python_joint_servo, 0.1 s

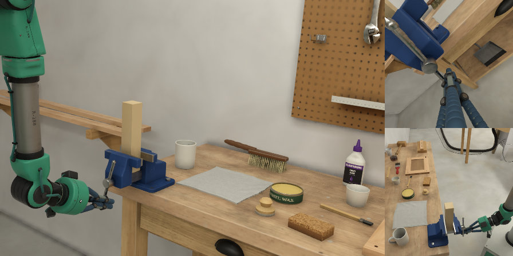R joints 30 7 70 100 16 -62 -1, 552 -386 -22, 63 -65 -42, -72 -70 0, 2. Torso joints 148. Camera -767 -399 562, 95 -17 -24, -16 -99 6
arm.servo_j([0.524, 0.120, 1.226, 1.738, 0.283, -1.085, -0.020])
arm.gripper.move(0.002)
torso.move(0.148)

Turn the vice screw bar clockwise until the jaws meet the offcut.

arm.servo_j([0.446, 0.118, 1.205, 1.736, 0.355, -1.057, -0.032])
arm.gripper.move(0.000)
